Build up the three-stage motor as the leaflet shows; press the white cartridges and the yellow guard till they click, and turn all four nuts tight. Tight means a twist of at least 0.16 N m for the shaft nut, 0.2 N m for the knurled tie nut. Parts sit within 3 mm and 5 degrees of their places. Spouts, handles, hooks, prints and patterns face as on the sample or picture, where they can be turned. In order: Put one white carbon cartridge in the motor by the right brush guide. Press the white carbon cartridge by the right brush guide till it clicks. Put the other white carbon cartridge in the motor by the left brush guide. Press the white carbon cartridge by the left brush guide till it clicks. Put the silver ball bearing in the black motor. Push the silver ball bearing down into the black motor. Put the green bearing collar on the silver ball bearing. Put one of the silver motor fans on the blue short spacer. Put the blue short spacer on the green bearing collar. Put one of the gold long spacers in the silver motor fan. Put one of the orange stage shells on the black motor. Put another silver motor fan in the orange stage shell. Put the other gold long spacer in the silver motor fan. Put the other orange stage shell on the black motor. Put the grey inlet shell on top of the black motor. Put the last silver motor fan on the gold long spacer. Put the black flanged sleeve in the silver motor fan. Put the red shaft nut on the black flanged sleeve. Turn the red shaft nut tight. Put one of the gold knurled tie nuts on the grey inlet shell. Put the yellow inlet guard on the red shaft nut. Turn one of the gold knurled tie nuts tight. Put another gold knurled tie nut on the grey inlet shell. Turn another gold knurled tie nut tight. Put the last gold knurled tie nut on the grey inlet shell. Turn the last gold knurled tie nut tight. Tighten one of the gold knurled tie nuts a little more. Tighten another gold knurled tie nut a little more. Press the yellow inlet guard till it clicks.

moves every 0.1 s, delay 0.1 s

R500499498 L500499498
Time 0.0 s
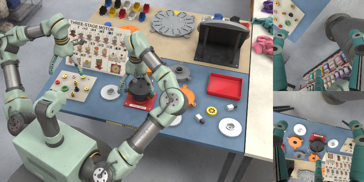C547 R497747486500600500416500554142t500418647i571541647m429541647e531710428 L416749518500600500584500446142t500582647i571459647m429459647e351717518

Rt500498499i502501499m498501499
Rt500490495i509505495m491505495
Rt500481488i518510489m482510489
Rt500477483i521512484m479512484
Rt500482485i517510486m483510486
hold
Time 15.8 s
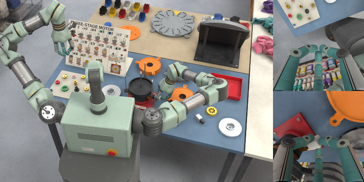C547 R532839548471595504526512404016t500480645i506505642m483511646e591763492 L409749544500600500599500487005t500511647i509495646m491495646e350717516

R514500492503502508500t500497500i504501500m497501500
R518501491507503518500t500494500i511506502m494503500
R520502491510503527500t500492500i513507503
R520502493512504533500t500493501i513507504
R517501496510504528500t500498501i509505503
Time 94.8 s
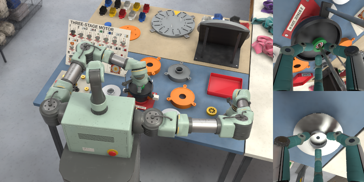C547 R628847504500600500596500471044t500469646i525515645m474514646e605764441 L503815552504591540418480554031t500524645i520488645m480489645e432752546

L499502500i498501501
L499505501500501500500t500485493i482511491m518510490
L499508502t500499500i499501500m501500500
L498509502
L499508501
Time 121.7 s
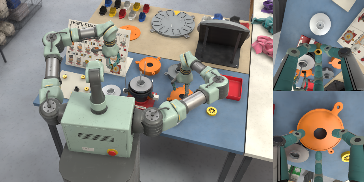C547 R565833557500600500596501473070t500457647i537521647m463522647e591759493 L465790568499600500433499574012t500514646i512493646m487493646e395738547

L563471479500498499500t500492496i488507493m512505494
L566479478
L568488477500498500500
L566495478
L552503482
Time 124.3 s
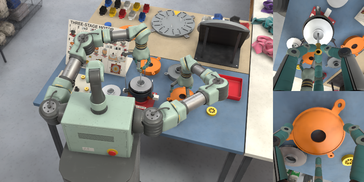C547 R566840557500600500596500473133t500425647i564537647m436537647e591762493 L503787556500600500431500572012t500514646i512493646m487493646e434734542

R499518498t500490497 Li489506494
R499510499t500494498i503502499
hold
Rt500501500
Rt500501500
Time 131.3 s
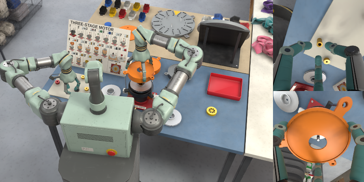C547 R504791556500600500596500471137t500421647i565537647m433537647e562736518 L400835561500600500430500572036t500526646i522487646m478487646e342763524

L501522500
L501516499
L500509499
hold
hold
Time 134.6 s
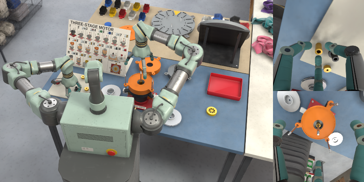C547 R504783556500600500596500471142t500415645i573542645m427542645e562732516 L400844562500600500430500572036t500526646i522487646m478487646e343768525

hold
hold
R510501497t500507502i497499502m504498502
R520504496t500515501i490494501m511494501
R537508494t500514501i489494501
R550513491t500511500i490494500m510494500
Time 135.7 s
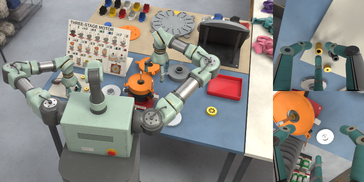C547 R529792550500600500596500471107t500435647i552530646m448530647e579737504 L401844562500600500430500572036t500526646i522487646m478487646e343768525

R534543463t500508500i489494500m510494500
R526546460t500509500i490494500m510494500
R520548458t500509500i496497500m509495500
R516548457t500509500i496497500m504498500
R514549458t500509500i496498500m503498500
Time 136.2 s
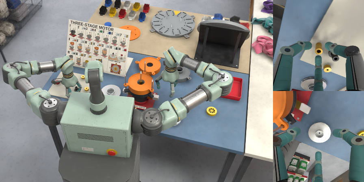C547 R542811535500600500596500471078t500447647i539523647m462522647e593749489 L401844562500600500430500572036t500526646i522487646m478487646e343768525

R512550461t500510500m502499500
R510550467t500510498i486492497m515491496
R506543477t500502500i499499500m501500500
R503534487t500508499i491495498m509495498
R500520495t500500501i506503502m494504502
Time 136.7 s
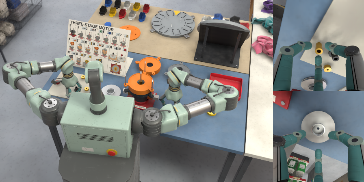C547 R546831522500600500596500471058t500459646i531518646m470517646e599760477 L401844562500600500430500572036t500526646i522487646m478487646e343768525

Ri505503501m495503501
hold
hold
Rt500499500
hold
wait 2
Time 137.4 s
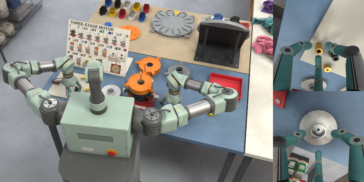C547 R546834522500600500596500471066t500459647i536521647m465520647e599762477 L401844562500600500430500572036t500526646i522487646m478487646e343768525

R499498500
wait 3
R500508499
R499518499
R499528499
R499531499
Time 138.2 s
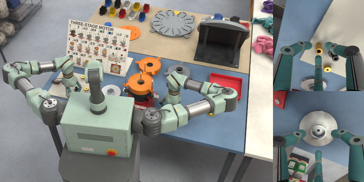C547 R546836522500600500596500471066t500459647i536521647m465520647e599763477 L401844562500600500430500572036t500526646i522487646m478487646e343768525

R500527499
R500520499
R500511499
hold
hold
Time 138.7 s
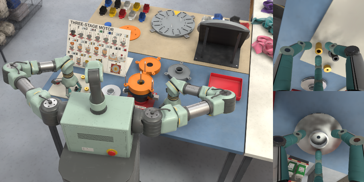C547 R546847522500600500596500471066t500459647i536521647m465520647e598768479 L401844562500600500430500572036t500526646i522487646m478487646e343768525

hold
R500500499500499500500t500509500i493496500m507496500
Rt500512500i490494500m510494500
Rt500508500i493496500m507496500
Rt500511497i486492496m514492496
Rt500523490i472483485m529483485
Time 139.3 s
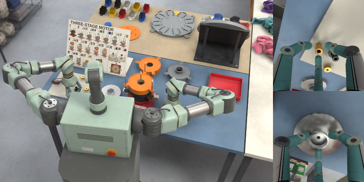C547 R546847522500600500596500472049t500468647i529517647m471517647e598768479 L401844562500600500430500572036t500526646i522487646m478487646e343768525

Rt500531484i463479476m537478476
Rt500528486i466481479m534480478
R500497499t500527487i468482481m533480480
R499489499t500526488m532480481
R499477499500501500500i469482482
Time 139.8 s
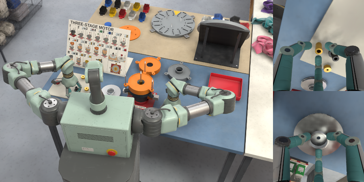C547 R546847522500600500596500472042t500471645i525515645m474516645e598768479 L401844562500600500430500572036t500526646i522487646m478487646e343768525

R499459499t500525488i470482482m531480481
R500444499i470483482
R500433499m531481482
R500429499
R499428499
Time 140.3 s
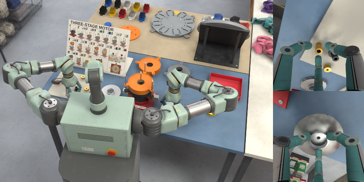C547 R546829522500600500596500471042t500471645i525515645m474516645e599762477 L401844562500600500430500572036t500526646i522487646m478487646e343768525

R499428499500500500500
R497429501
R493429504
R485432510m531480481
R477436516
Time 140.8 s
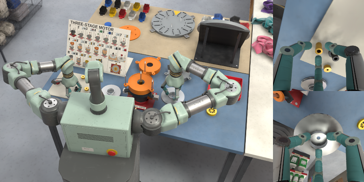C547 R545800523500600500596500471042t500471645i525515645m474516645e598749476 L401844562500600500430500572036t500526646i522487646m478487646e343768525

R467447525e473464540
R458459533e467467547
R451475539
R447487542
R445495543
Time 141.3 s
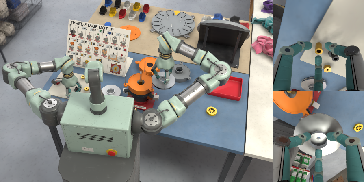C547 R528782536500600500596500471042t500471645i525515645m474516645e584734496 L401844562500600500430500572036t500526646i522487646m478487646e343768525

R445498543
R446499542501499500500
R449500540
R460504531
R473508521
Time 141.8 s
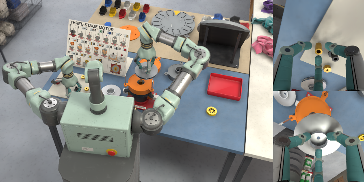C547 R508782552501600500596499472042t500471645i525515645m474516645e568732512 L400844562500600500430500572036t500526646i522487646m478487646e343768525

R487508510
R496505503
hold
Rm530479481
hold
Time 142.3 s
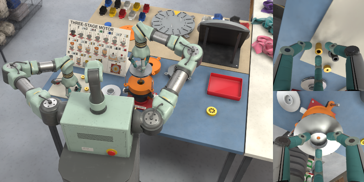C547 R503785556500600500596500472042t500471645i525515645m474515645e561733517 L400844562500600500430500572036t500526646i522487646m478487646e343768525

hold
hold
hold
R502499498
hold
hold
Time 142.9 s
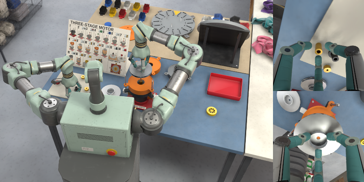C547 R503785556500600500596500472042t500471645i525515645m474515645e562733517 L400844562500600500430500572036t500526646i522487646m478487646e343768525

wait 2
R500503499
R500507499
R500510499
R501510499
R501506499
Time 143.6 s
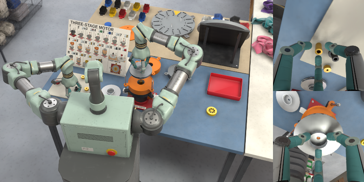C547 R503787556500600500596500472042t500471645i525515645m474515645e562735518 L400844562500600500430500572036t500526646i522487646m478487646e343768525

hold
hold
hold
R500506498
R500515498
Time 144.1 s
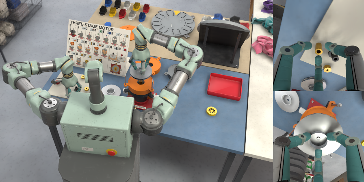C547 R503789556500600500596500472042t500471645i525515645m474515645e562736518 L400844562500600500430500572036t500526646i522487646m478487646e343768525

R501528499
R501536499
R501538499
R500533498i471481483m531480481
R500524498
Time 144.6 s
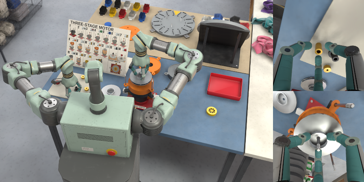C547 R503802556500600500596500472042t500471645i525515645m474515645e563744519 L400844562500600500430500572036t500526646i522487646m478487646e343768525

R500516499
R501508499
hold
hold
Rt500519492i477486488m524484487 Lt500497500i497502500m503502500
R501499499t500507498i492495497m509494497 L501499500500499500500t500489500i490506500m510506500
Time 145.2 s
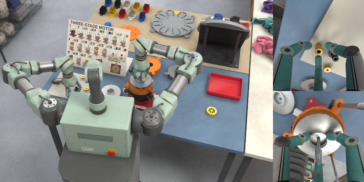C547 R503806556500600500596500472042t500471645i525514645m474515645e564747520 L400844562500600500430500572036t500526646i522487646m478487646e343768525

R501490498t500499500i501500500m499500500
R501477498t500498500i502501500m498501500 Lt500498500i497502499m503502499
R500457499t500497500i502502500m498502500 Lt500495498i492505496m508505496
R502442499i502501500m498501500 L500498498t500499500i498501499m501501499
R514439499t500498500i503502500m498501500 Lt500495499i494504498m506504498
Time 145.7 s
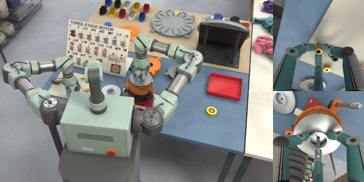C547 R504801556500600500596500472048t500468646i527515645m471516646e563743519 L401844562500600500430500571017t500517646i514492646m486492645e343768525

R530446499t500497501i503502501m498501501 L500496498t500492497i490506496m510506496
R550462500i503502501m498501501 L502488499t500490495i487507493m513507493
R564477501m498501501 L506477499500501500500
R572488501t500499500m499501500 L519464498m511507494
R574492501t500499500 L534456497i489507494
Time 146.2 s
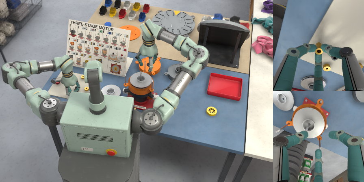C547 R516782557500600500596500472055t500464647i531518646m469518647e569731511 L401841562500600500430500571012t500515646i511493645m489493645e343767525

R575493501 L548452496
R575493501 L555453495
R574494501 L558454495
R574493501 L559455495e548473529
R573493501 L559455495e551473527
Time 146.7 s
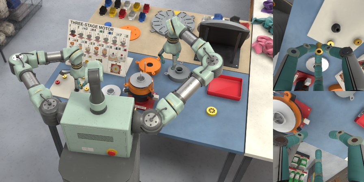C547 R546779558500600500596500472057t500464647i531518646m468518646e581731497 L418824561500600500431500572012t500515646i512493645m489493645e353759534

R573493501 L559455494
R572493501 L558455494
R569493501i501500500 L558455494
R558493501 L558455495
R543495500 L558455495
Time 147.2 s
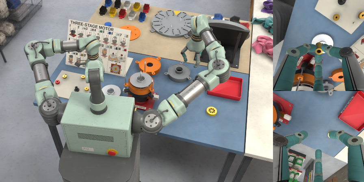C547 R576777560500600500596500472057t500464647i531518646m468518646e586730490 L442806560500600500430500572012t500515646i512493645m489493645e374747544

R525496500 L558455495
L558456495
L560459494
L562464494
L565472494
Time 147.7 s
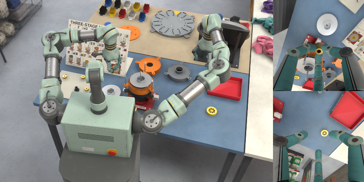C547 R588776560500600500596500472057t500464647i532518646m468518646e586730490 L466788559500600500430500572012t500515646i512493645m489493645e397735547

L568480494
L569488494
L567495494m510508494
L553503494
L536509496
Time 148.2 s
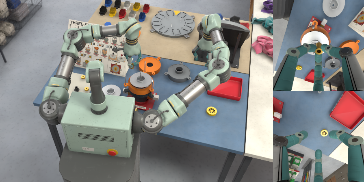C547 R588776560500600500596500472057t500464647i532518646m468518646e586730490 L494781557499600499430500572012t500515646i512493645m489493645e426730543

L517508497
hold
hold
hold
L499499499
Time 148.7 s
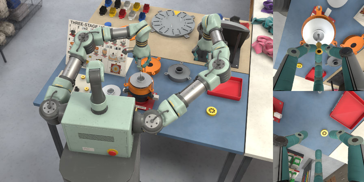C547 R587776560500600500596500472057t500464647i532518646m468518646e586729490 L504783556500600500430500572012t500515646i511493645m489494645e435732541

hold
Li490508494
L498499499
R497498499 L496499499
R496498499
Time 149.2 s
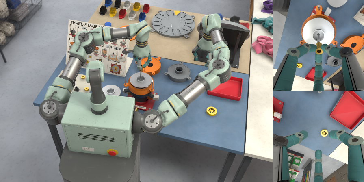C547 R588776560500600500596500472057t500464647i532518646m468518646e586729490 L504783556500600500430500572012t500515646i512494645m489494645e435732541

hold
hold
L498499498
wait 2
L499502499
L499506498
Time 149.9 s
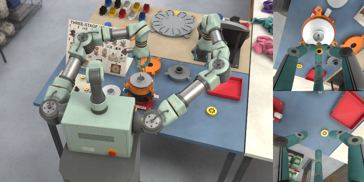C547 R587776560500600500596500472057t500464647i532518646m468518646e586729490 L503784556500600500430500572012t500516646i512494645m489494645e434732541

L499509498
L499509498
hold
hold
hold
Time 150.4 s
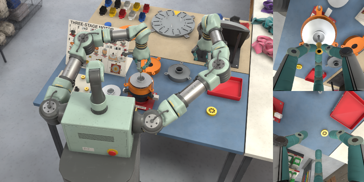C547 R587776560500600500596500472057t500464647i532518646m468518646e586729490 L503787556500600500430500572012t500516646i512494645m489494645e434734542

hold
L498506498
L498514499
L498527499
L499534499
L499536498
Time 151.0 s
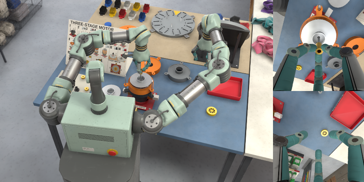C547 R587776560500600500596500472057t500464647i532518646m468518646e586729490 L503791556500600500430500572012t500515646i512494645m489494645e434736543

L498532499
L498523499
L498516499i490507494m510509494
hold
hold
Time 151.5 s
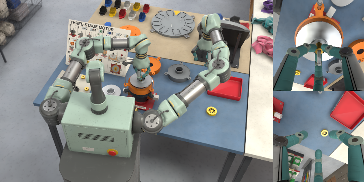C547 R587776560500600500596500472057t500464647i532518646m468518646e586729490 L503803556500600500430500572012t500515646i512494645m489494645e433745545

L498500499
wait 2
Lt500495498i495504497m505504497
L498498499500499500500t500501500i500500501m501500500
L498489499500500500500t500502500i501499500m499499500
L499477499t500503500i502499500m498499500
L499459499t500503499i503499499m497499499
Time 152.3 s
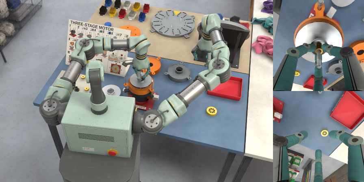C547 R587776560500600500596500472057t500464647i532518646m468518646e586729490 L503803556500600500430500572016t500517646i513492646m487492646e433745545

L498444499t500501500
L495436503t500501500i504498500m496498500
L491437507t500501501i503498501m497498501
L489451511t500502501
L488468511
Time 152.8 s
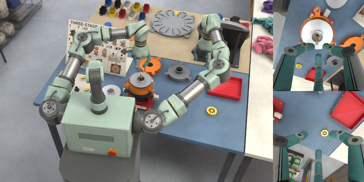C547 R587776560500600500596500472057t500464647i532518646m468518646e586729490 L502780558500600500430500572024t500520646i517490646m483490646e433729540

L491484508
Li501499500
Lm499499500
hold
hold
hold
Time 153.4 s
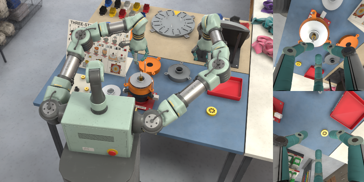C547 R587776560500600500596500472057t500464647i532518646m468518646e586729490 L500776560500600500430500572026t500521647i518489646m482490646e433726539

B500500501
B500500508
B501500520
B502500536
B503500551
B503500563
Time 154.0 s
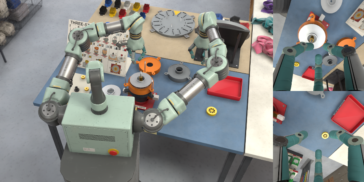C547 R581776566500600500597500476057t500464647i532518646m468518646e583729497 L494776562500600500427500568026t500521647i518489646m482489646e428726538

B503499571
B503499576
B503500579
B503500577
B503500572
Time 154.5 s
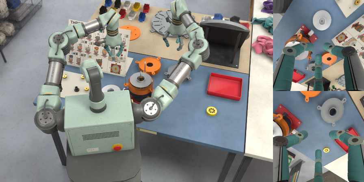C547 R547776595500600500600500501057t500464647i532518646m468518646e567729527 L464776569500600500412500548026t500521647i518489646m482489646e406726529

B503500564
L500499498 B503500554
B502499540
B501499525
hold
